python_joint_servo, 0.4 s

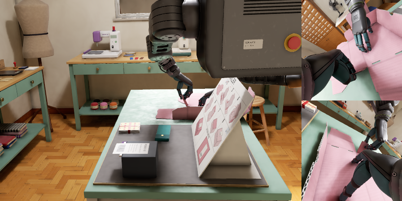R joints 38 22 -61 79 47 -46 -7, 559 -8 833, 3 2 -100, 62 78 4, 96, tips 16 -17 121, 21 101 126, 3 110 123, -13 105 122. L joints 68 7 -86 22 116 -59 -89, 683 109 873, 10 6 -99, -7 100 6, 4, tips 16 -34 123, 21 -50 123, 5 -56 124, -13 -50 121. Torso joints 441. Base. Camera -870 338 1362, 95 -3 -31, -4 -100 -3
right.servo_j([0.669, 0.378, -1.067, 1.374, 0.823, -0.796, -0.115])
right.gripper.move(0.096)
right.move_thumb(0.016, -0.017, 0.121)
right.move_index(0.021, 0.101, 0.126)
right.move_middle(0.003, 0.110, 0.123)
right.move_ring(-0.013, 0.105, 0.122)
left.servo_j([1.188, 0.129, -1.492, 0.382, 2.022, -1.022, -1.553])
left.gripper.move(0.004)
left.move_thumb(0.016, -0.034, 0.123)
left.move_index(0.021, -0.050, 0.123)
left.move_middle(0.005, -0.056, 0.124)
left.move_ring(-0.013, -0.050, 0.121)
torso.move(0.441)
base.move(0.000, 0.000, 0.000)

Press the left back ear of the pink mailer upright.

right.servo_j([0.648, 0.377, -1.082, 1.350, 0.821, -0.785, -0.127])
right.gripper.move(0.092)
right.move_thumb(0.015, 0.002, 0.127)
right.move_index(0.020, 0.096, 0.127)
right.move_middle(0.004, 0.101, 0.126)
right.move_ring(-0.013, 0.104, 0.121)
left.servo_j([1.227, 0.404, -1.623, 0.905, 1.993, -0.861, -1.421])
left.gripper.move(0.000)
left.move_thumb(0.017, -0.047, 0.119)
left.move_index(0.021, -0.044, 0.121)
left.move_middle(0.004, -0.049, 0.122)
left.move_ring(-0.012, -0.050, 0.121)
torso.move(0.440)
